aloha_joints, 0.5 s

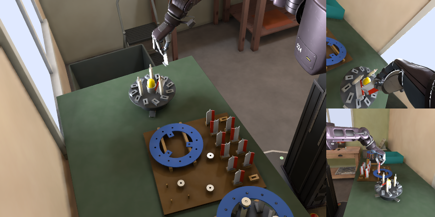R joints 90 64 -91 102 71 -54 30, 550 -255 1118, 3 0 -100, 97 25 3, 0, tips 13 32 105, 20 43 106, 5 44 106, -9 35 50, -18 34 45. Torso joints 789. Base. Camera 669 730 1853, -6 -68 -73, -98 18 -9
[1.569, 1.121, -1.591, 1.786, 1.242, -0.943, 0.521, 0.00, 0.013, 0.032, 0.105, 0.020, 0.043, 0.106, 0.005, 0.044, 0.106, -0.009, 0.035, 0.050, -0.018, 0.034, 0.045, 0.789, 0.000, 0.000, 0.000]

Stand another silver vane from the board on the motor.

[1.408, 1.101, -1.603, 1.558, 1.134, -0.785, 0.568, 0.01, 0.013, 0.039, 0.103, 0.019, 0.040, 0.105, 0.005, 0.040, 0.104, -0.009, 0.035, 0.050, -0.018, 0.034, 0.045, 0.789, 0.000, 0.000, 0.000]
